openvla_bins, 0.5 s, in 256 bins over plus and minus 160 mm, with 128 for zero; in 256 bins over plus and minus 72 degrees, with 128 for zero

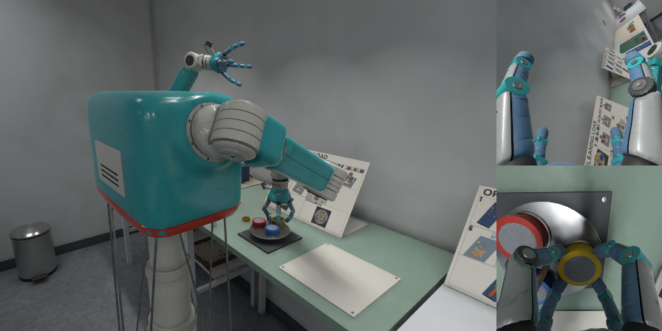R 112 199 1103, -2 96 27, 99 5 -12, 50, tips 0 -31 123, 32 0 122, 0 32 122, -31 0 123. L -29 -383 1120, 89 19 -42, -45 18 -87, 126, tips 0 73 123, 73 0 123, 0 -73 123, -73 0 123. Base. Camera 532, 0 -97 -26

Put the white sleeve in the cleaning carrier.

129 120 125 128 128 128 120 128 125 128 131 128 128 128 132 128 125 128 128 127 133 128 129 126 131 232 128 118 128 118 128 128 128 138 128 138 128 128 128 128 128
